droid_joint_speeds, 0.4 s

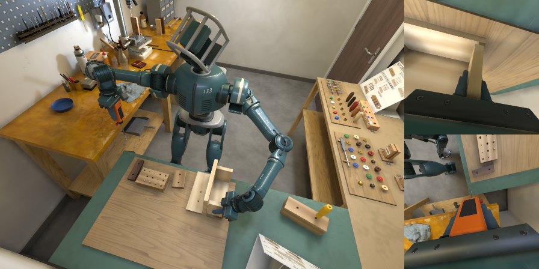R joints 120 72 -86 118 -65 114 -38, 329 -319 341, -1 -1 -100, 100 0 -1, 42. L joints 69 48 -77 71 -65 71 104, 542 221 91, 0 -62 -78, 100 0 0, 18. Torso joints 390. Base. Camera 910 202 978, -66 -13 -74, -24 97 5

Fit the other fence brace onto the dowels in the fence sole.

[0.01, 0.01, 0.00, 0.01, 0.01, 0.00, 0.01, 0.71, -0.02, 0.06, 0.00, 0.11, -0.01, -0.03, 0.04, 0.99, 0.000, 0.000, 0.000, 0.000]
